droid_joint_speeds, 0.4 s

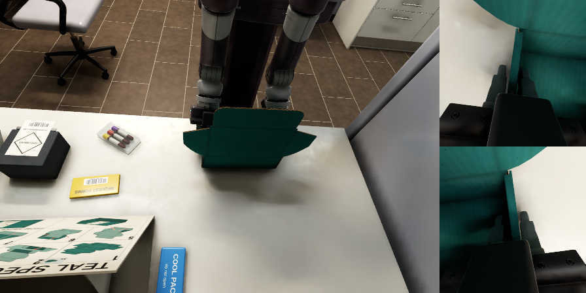R joints -5 59 27 102 7 -45 -7, 486 -174 29, 60 -4 -80, 6 -99 9, 25. L joints -30 67 14 102 37 -39 -7, 482 46 30, 60 10 -79, 2 -99 -10, 22. Torso joints 751. Base. Camera 872 -184 607, -56 8 -83, 0 99 10

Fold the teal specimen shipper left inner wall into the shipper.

[0.00, 0.00, 0.00, 0.00, 0.00, -0.01, 0.00, 0.74, 0.07, -0.09, 0.06, 0.06, -0.30, -0.02, 0.29, 1.00, 0.001, 0.000, 0.000, 0.000]
